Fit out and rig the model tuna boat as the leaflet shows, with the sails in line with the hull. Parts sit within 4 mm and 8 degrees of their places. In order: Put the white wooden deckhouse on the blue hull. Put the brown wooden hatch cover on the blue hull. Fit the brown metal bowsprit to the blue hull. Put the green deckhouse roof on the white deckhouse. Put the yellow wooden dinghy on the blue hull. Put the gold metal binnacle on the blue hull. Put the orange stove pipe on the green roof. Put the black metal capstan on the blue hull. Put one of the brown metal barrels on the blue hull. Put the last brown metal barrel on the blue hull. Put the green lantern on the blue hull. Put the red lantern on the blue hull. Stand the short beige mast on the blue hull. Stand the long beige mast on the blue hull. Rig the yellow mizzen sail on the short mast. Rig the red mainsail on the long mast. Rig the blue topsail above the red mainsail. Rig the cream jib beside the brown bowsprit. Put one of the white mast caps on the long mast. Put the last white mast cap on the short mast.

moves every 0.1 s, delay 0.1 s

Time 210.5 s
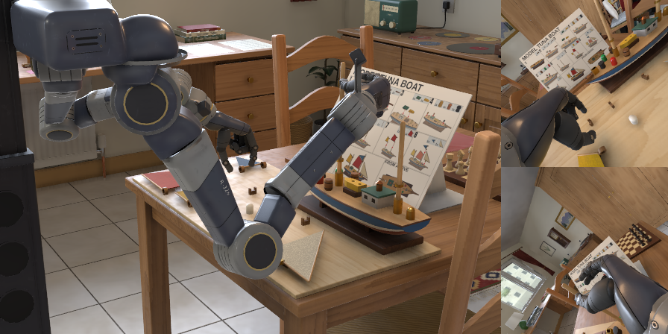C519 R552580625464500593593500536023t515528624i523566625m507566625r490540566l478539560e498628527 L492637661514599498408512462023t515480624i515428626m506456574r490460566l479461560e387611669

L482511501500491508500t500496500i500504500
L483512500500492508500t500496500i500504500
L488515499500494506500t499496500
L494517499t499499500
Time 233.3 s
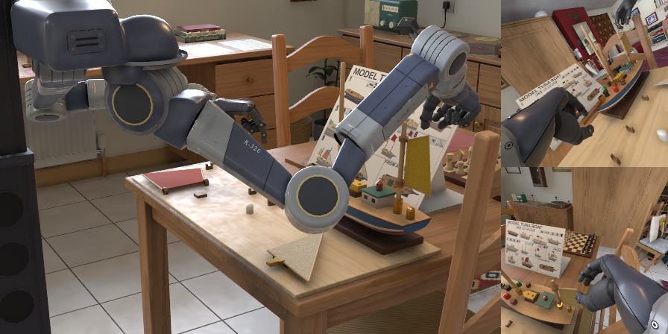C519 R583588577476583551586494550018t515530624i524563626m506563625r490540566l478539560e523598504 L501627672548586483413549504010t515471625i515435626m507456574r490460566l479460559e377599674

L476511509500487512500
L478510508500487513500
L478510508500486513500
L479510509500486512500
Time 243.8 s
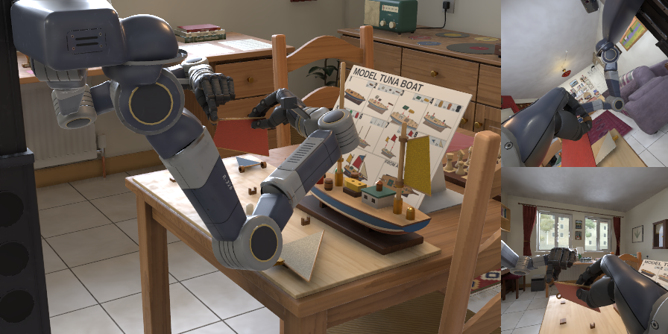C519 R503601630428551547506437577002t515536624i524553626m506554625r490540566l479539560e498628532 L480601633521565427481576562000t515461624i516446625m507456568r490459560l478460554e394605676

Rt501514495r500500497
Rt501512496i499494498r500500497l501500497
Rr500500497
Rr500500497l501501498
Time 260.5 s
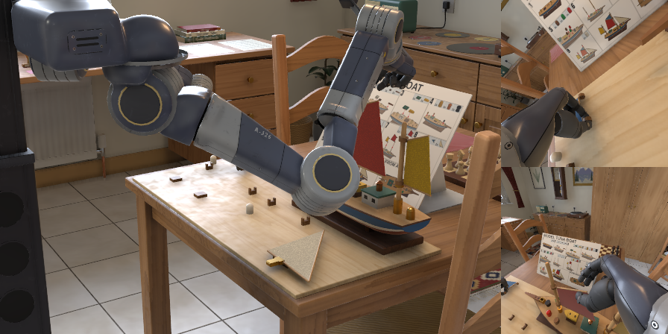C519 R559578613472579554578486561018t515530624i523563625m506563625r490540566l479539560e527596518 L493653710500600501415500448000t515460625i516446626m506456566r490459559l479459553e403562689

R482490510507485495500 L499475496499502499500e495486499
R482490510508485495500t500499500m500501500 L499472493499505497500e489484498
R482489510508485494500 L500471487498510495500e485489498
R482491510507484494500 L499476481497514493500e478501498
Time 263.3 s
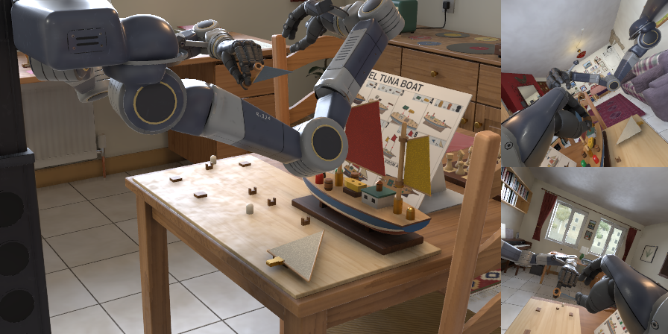C519 R521561637443570544478436573021t515529624i523566625m506565625r490540566l479539560e526592548 L497585654528570435461571559000t515460625i516446626m506456566r490459559l479459553e404591684

L501481481497514492500e528502497
R499499499 L501484484497511493500e522496499
L501490491499507496500e513495500
hold
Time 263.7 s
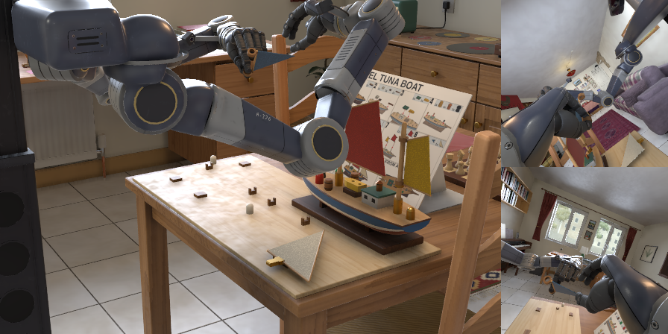C519 R522561637443570544478436573021t515529624i523566625m506565625r490540566l479539560e526592548 L498578647522565427481576562000t515460625i516446626m506456566r490459559l479459553e415592683

hold
L499500499
R498500498t501501500i500499500
R493504497503503498500t501500500e498510492
R488509496506505496500
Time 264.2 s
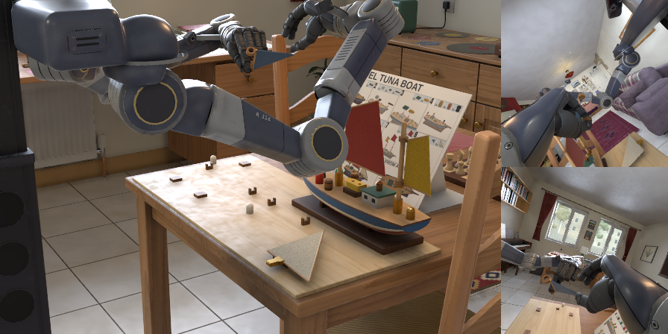C519 R521561637443570544478436573021t515529624i523565625m506565625r490540566l479539560e526592548 L498578647522565427482576562000t515460625i516446626m506456566r490459559l479459553e416591683

R487511499505504497500t500504499i500498499m500498499r500500499l500500499
R488512505t500502500i500497500m500497500r499500500l501500500
R488513509i500499500m500499500
R490512509t500504499i500498500m500499500r500500498l500501498
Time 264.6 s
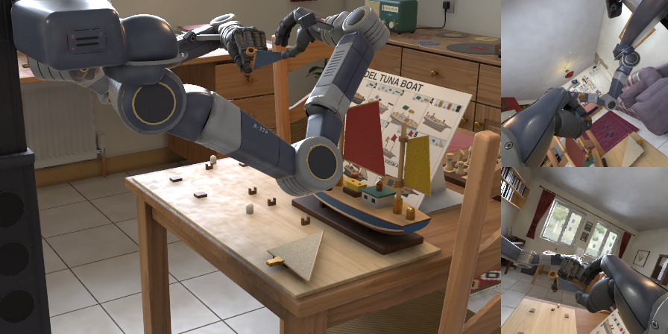C519 R517565638448569551479432571017t515531624i523563625m506563624r490540565l479539559e523599545 L498577646522565427482576562000t515460625i516446626m506456566r490459559l479459553e416591683

R494507504t500499500i501500500m500501500r501500500l500501500
Rt500503500i500498500m500498500r500500499l500500499
Rt500499501i500499500m500498501r500500502l500499501
Rt500501500m500499500r500500501
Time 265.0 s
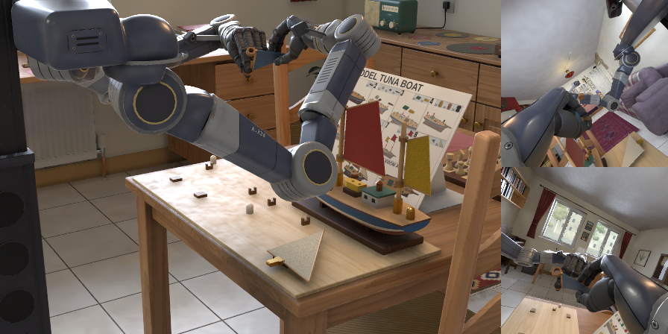C519 R514569641448569551479432571015t515532624i524562625m506563625r490540565l479540559e521602546 L498578647522565427482576562000t515460625i516446626m506456566r490459559l479459553e416591683

Rt500501500i500497500m500498500
Rt500504500i500496500m500495500
Ri500496500m500496500
R499499499i500495500m500495500
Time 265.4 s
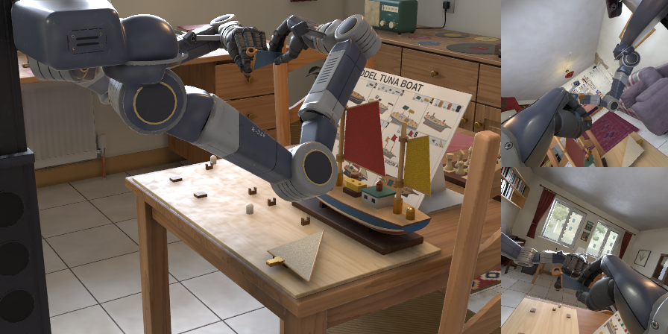C519 R514569641448569551479432571008t515535624i524558625m506558625r490540566l478539559e521602545 L498578647522565427482576562000t515460625i516446626m506456566r490459559l479459553e416591683

Rt500503500i500495500m500495500
Rt499503500i500495500
Rt499502500i500496500m500495500
Rt500503499i499499499m500499499
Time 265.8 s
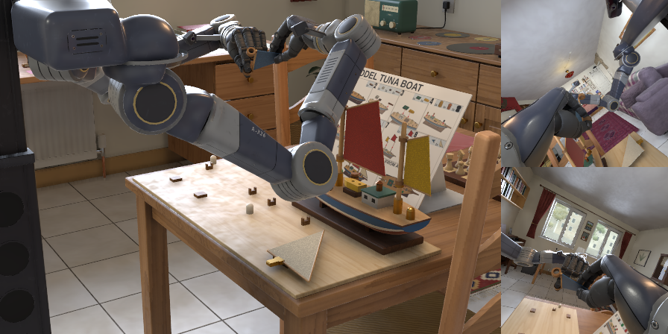C519 R514569641448569551479432571002t515537625i524553626m506554626r490540566l478539559e521602546 L498578647522565427482576562000t515460625i516446626m506456566r490459559l479459553e416591683

Rt501507497i499498498m500499498r500500497l501501498
hold
Rt501508498i499495499m500496499r500500497l501501497
Rt501506499r500500497
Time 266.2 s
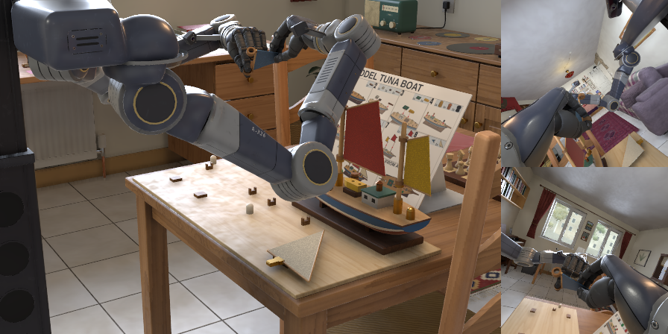C519 R514569641448569551479432571001t515538623i524554625m506554625r490540563l479540557e521602546 L498578647522565427482576562000t515460625i516446626m506456566r490459559l479459553e416591683

Rr500500497l500500498
Rt501507498r500500497l500500498
Lt501495498i501505498r500499500
Rr500501498l500501498 Lt500498500i500502500r500499500
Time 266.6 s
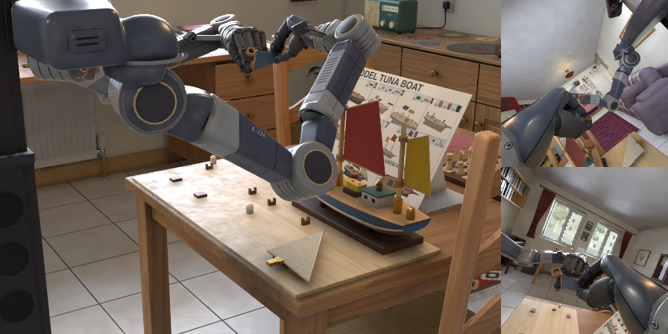C519 R514569641448569551479432571000t515537624i524553626m506553625r490540560l479540555e521602546 L498578647522565427482576562000t515460625i516446626m506456566r490459559l479459553e416591683

Lt500501500i500499500r500501500
Lt500502500i500498500r500501500
Rr499501499l500501499 Lt500503499i500497499
Lt500504500i499495500
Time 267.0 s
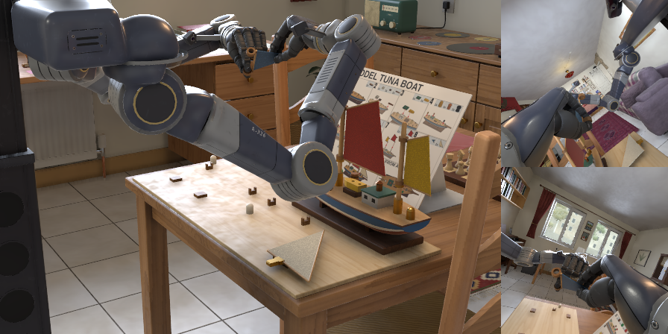C519 R514569641448569551479432571000t515538624i524553626m506553626r490541559l479541553e521602546 L498578647522565427482576562000t515463625i516444626m506456566r490459559l479459553e416591683

Lt500509500i499491500m500500502r500500502l500501502
Lt500507500i499493500r500500504
Lm500500502
Lm500500502r500499503l500500502
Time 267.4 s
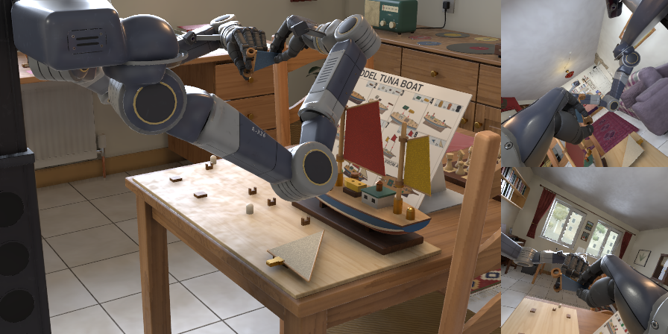C519 R514569641448569551479432571000t515538624i524553626m506553626r490542558l478542552e521602546 L498578647522565427482576562009t515470625i515436625m506456568r490460562l479460555e416591683

L499498499m500500502r500500502
L498496502m500500502r500500502l500500502
L497493506m500500502l500500502
L496490510m500500502r500500501
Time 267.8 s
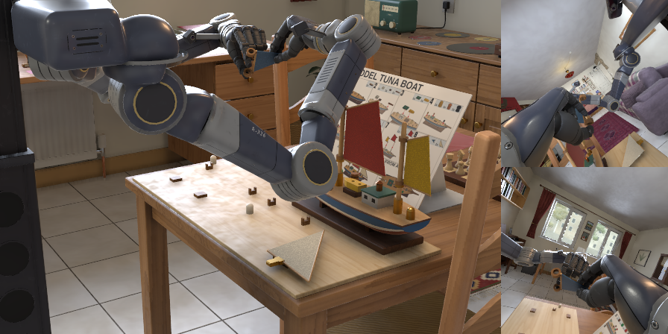C519 R514569641448569551479432571000t515538624i524553626m506553626r490542558l478542552e521602546 L497577648522565427482576562010t515471625i515435625m507457570r490459565l478460557e416591683

L495487512500500500500m500500502
L495486513m500500502l500500501
L495488512m500500502
L497492507l501501501
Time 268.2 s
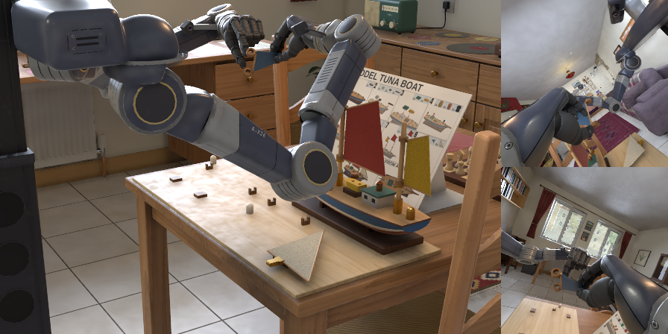C519 R514569641448569551479432571000t515538624i524553626m506553626r490542558l478542552e521602546 L496571653522565427482576562010t515471625i515435625m507457573r490459566l478460559e417588684

hold
hold
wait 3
L500499498
hold
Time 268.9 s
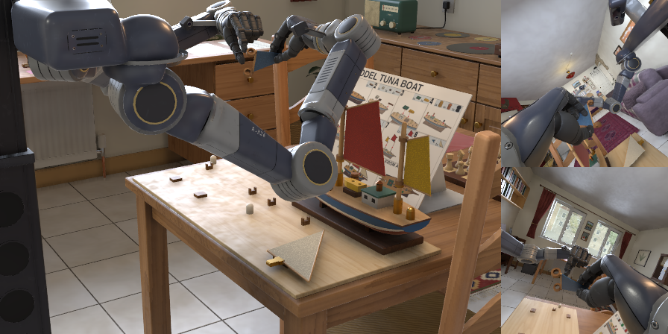C519 R514569641448569551479432571000t515538624i524553626m506553626r490542558l478542552e521602546 L495570655522565427482576562010t515471625i515435625m507457574r491459566l479461559e417586685

hold
hold
R503496491497506502500 L509503502500495500500
R508492482493512504500 L521506506500490500500
R510490477492515505500 L531509508500486500500e511507496
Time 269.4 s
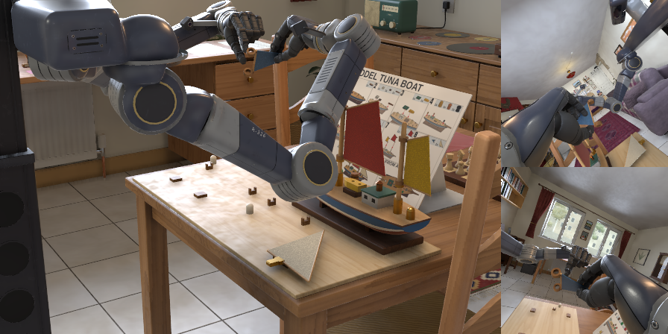C519 R515568640449569551483434573000t515538624i524553626m506553626r490542558l478542552e521602544 L497571655524565427480576561010t515471625i515435625m507457574r491459566l479461559e417587684

R510489477492516505500 L538511510500483500500
R511489478491516505500 L542512512500482500500
R512489480491515505500e510488480 L543513514500481500500
R513490483491515505500 L543513514500481499500
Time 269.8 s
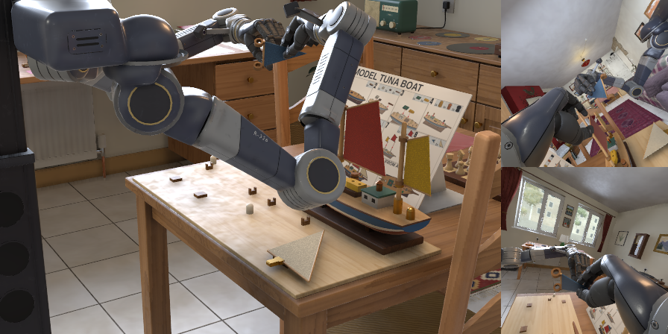C519 R520564630456572553506443582000t515538624i524553626m507553626r490542558l478542552e524601535 L514575660540564435466576555010t515471625i515435625m507457574r491459566l479461559e422589683

R514490485491515504500 L542512513501481499500e509502496
R516491488491515504500 L541511512501481500500e509500497
R518492490491516505500 L538511511500482500500e511502496
R521493493491516505500 L531509509500485499500
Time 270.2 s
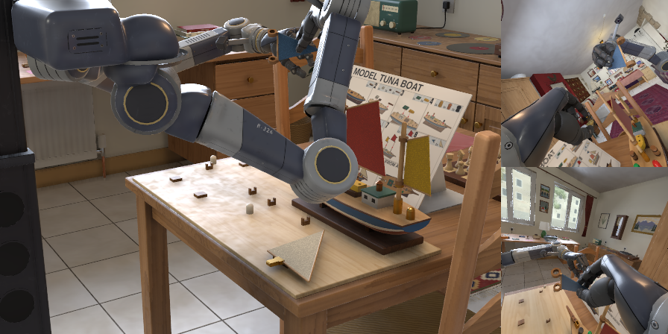C519 R527560624463577553529456585000t515538624i524553626m507553626r490542558l478542552e528595528 L533581667556565448452576543010t515471625i515435625m507457574r491459566l479461559e426590681

R522492496491516505500 L522506506501489499500
R523492497491516505500 L511503503
R523492498492515504500 L503500500500498500500
R524493498491515504500
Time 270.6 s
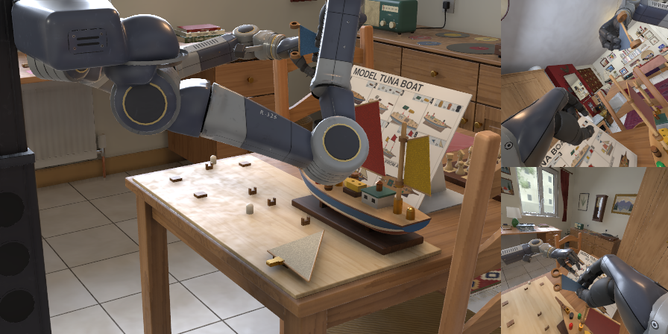C519 R537557622469581550552470580000t515538624i524553626m507553626r490542558l478542552e532585526 L544584670563565457446576536010t515471625i515435625m507457574r491459566l479461559e429592679

R524493498491516505500
R523493499491516505500
R523494499491516504500
R524493499491516504500
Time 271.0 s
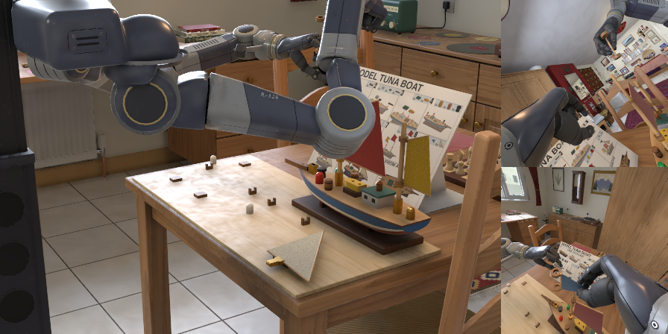C519 R548555621474585545571485568000t515538624i524553626m507553626r490542558l478542552e534574528 L544584671564565458446576535010t515471625i515435625m507457574r491459566l479461559e429592679

R523495498492515504500
R514503499495510503500
R506510499497505501500e500499499
R502509499 L499499499
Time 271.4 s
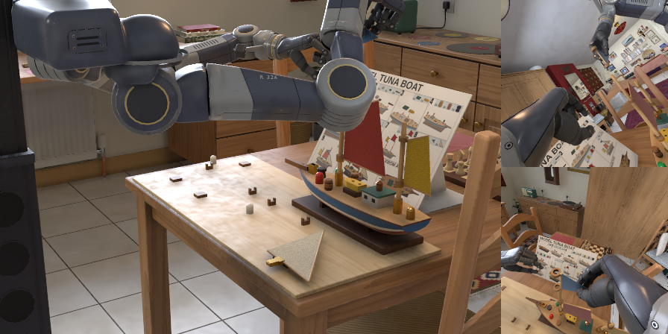C519 R557554621478589541584497553000t515538624i524553626m507553626r490542558l478542552e535565531 L544584671564564458446576535010t515471625i515435625m507457574r491459566l479461559e429592679

R500503498
R499500499
hold
hold
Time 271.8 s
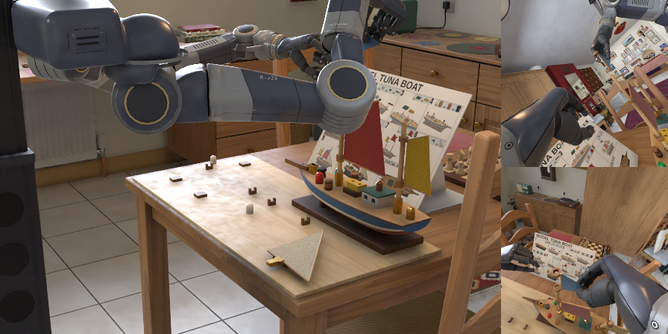C519 R558557621478589540585498552000t515538624i524553626m507553626r490542558l478542552e535566530 L544584671564564458446576535010t515471625i515435625m507457574r491459566l479461559e429592679

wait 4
R499502500t502508498i500497499r500501499
R499506500500501500500 L499499500
R499507500
R499506500
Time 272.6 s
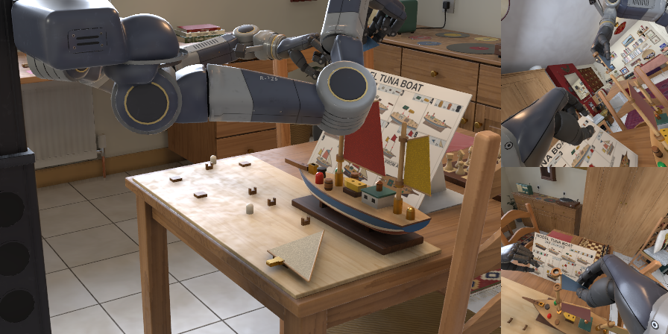C519 R558558621479589540586497552000t516538624i524553626m507553626r490542557l478542552e535567530 L544584671564565458446576535010t515471625i515435625m507457574r491459566l479461559e429592679

R499506500
R499507499
R499508499
R499511499
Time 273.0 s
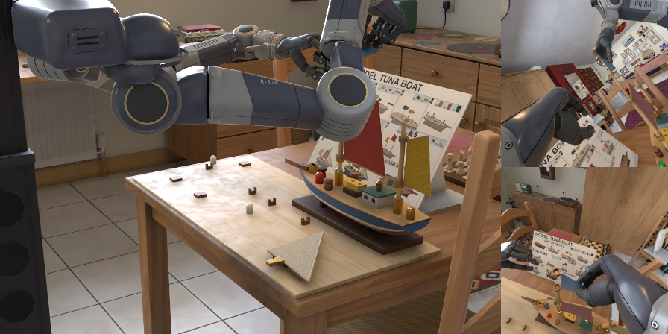C519 R558561622479589540586498551000t516538625i525553626m507553626r490542557l478542552e535569530 L544584671564564458446576535010t515471625i515435625m507457574r491459566l479461559e429591679

R499518500
R498525500
R498526500 L499499499
R499522499e498514494
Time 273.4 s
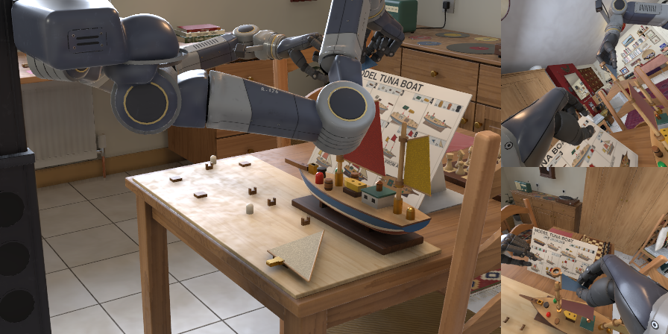C519 R558569622479589540586498551000t516538625i525553626m507553626r490542557l478542552e534575529 L544584671564564458446576535010t515471625i515435625m507457574r491459566l479461559e429591679

R499512499
hold
hold
hold
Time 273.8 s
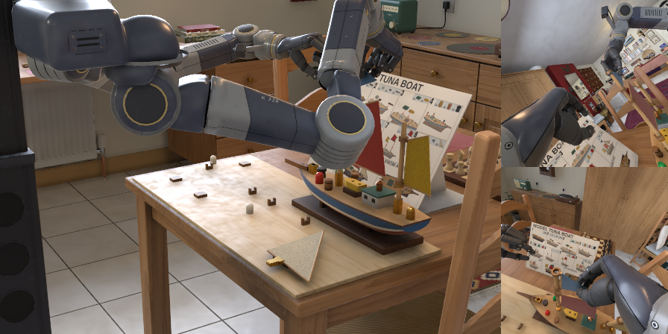C519 R558575622479589540586498551000t516538625i525553626m507553626r490542557l478542552e533579527 L544584671564564458446576535010t515471625i515435625m507457574r491459566l479461559e429592679

R499502500501499500500
R499505499
R499506499501499500500
R499505499
R499505499
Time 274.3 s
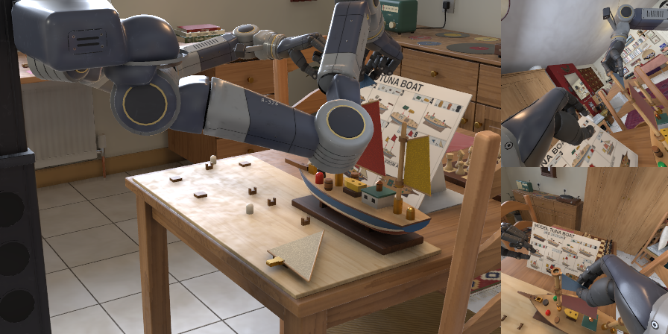C519 R558577622478589541585497553000t516538625i525553626m507553626r490542557l478542552e533581526 L544584671564564458446576535010t515471625i515435625m507457574r491459566l479461559e429592679

R499506499
R499507499
R499507499
R499507500
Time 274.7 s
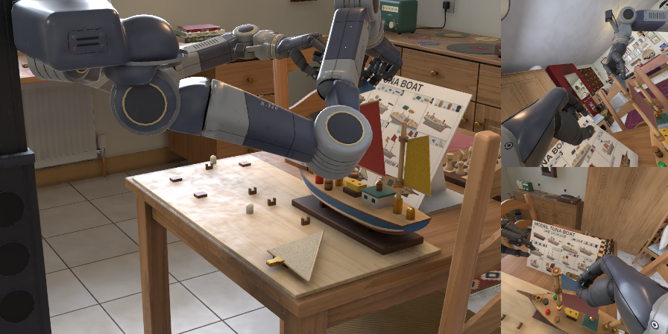C519 R558580622478589541585497553000t516538625i525553626m507553626r490542557l478542552e532583526 L544584671564564458446576535010t515471625i515435625m507457574r491459566l479461559e429592679

R499507500
R499504499
R499501499
hold
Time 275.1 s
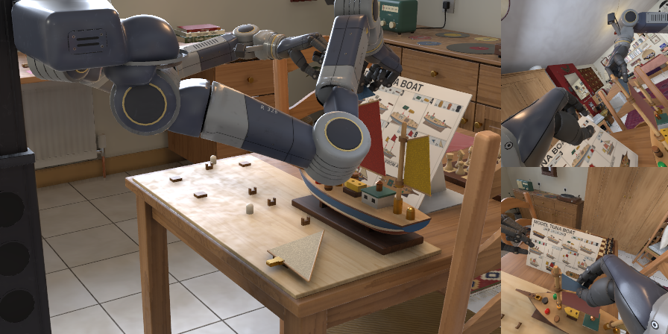C519 R558582622478589541585497553000t516538625i525553626m507553626r490542557l478542552e532585525 L544584671564564458446576535010t515471625i515435625m507457574r491459566l479461559e429592679

hold
Rt501504499i499498499m500498499
Rt500501500i500499500m500499500
Rt500498500i500501500m500502500
Rt500497500i500503500m500503500
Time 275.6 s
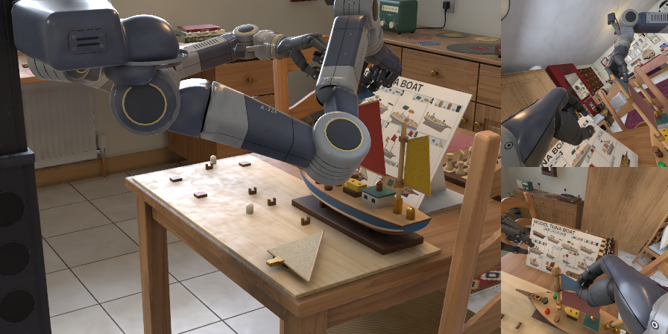C519 R558583622478589541585497553001t516537625i524554626m507553626r490542557l478542552e532585525 L544584671564564458446576535010t515471625i515435625m507457574r491459566l479461559e429592679

Rt500496500i500504500m500504500
Rt500493500i500509500m500509500r500500502l500500502
Rt500496500l500498503
Rt499498500r500498506l500499502
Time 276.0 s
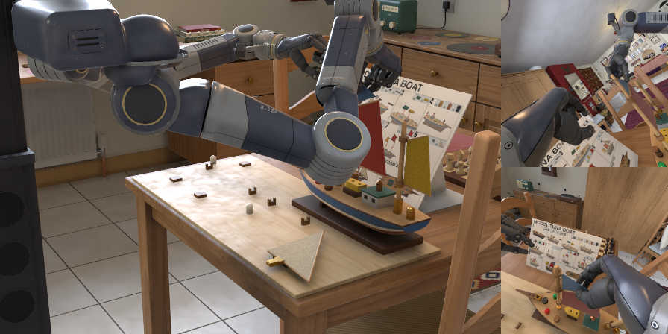C519 R558582622478589541585497553011t516533625i525558626m507559626r490542558l478542553e532585525 L544584671564564458446576535010t515471625i515435625m507457574r491459566l479461559e429592679

Ri499502500l501498503
Rr500500503l501499503
Rr500500502l501499503
Rr500500502
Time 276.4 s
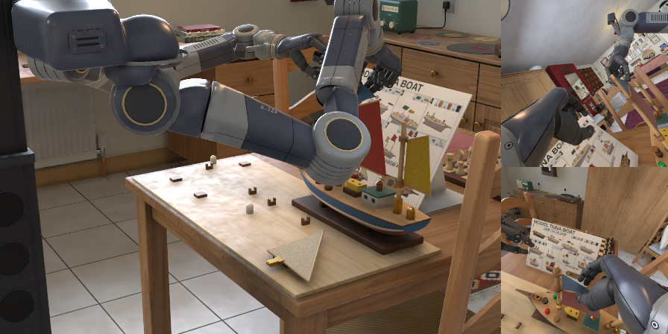C519 R558582622478589541585497553018t515530625i524564626m507564626r490541563l479539557e532585525 L544584671564564458446576535010t515471625i515435625m507457574r491459566l479461559e429592679

Rl500500502
Rr500500502
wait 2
R501494496500500499500
R503487493
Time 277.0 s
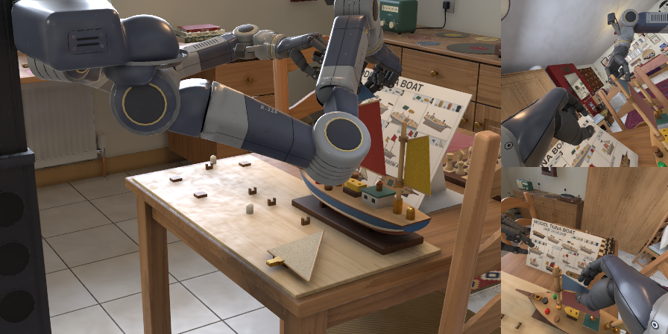C519 R558582622478589541585497553018t515530625i524564626m507564626r490541566l478539559e532585525 L544584671564564458446576535010t515471625i515435625m507457574r491459566l479461559e429592679

R504481491
R503480489t500498500i500501500m500501500
R498486485499501500500e502491492
R492494482499503500500t500497500i500502500m500502500e500498487
